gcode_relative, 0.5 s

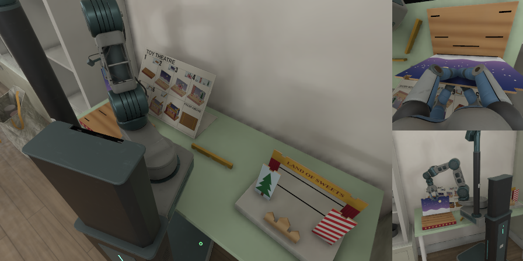R 378 333 219, -7 -17 -98, 90 42 -14, 4, tips 0 -11 156, 12 0 156, 0 12 157, -12 0 156. Base. Camera -351 -286 809, 67 23 -71, 33 -94 0

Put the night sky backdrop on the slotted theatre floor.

G91 G1 X0.4 Y-1.0 Z-14.9 A0.0 B0.0 C0.0 S0.0
M100 (index) 1.1 0.0 0.1
M100 (middle) 0.0 -0.1 -1.0
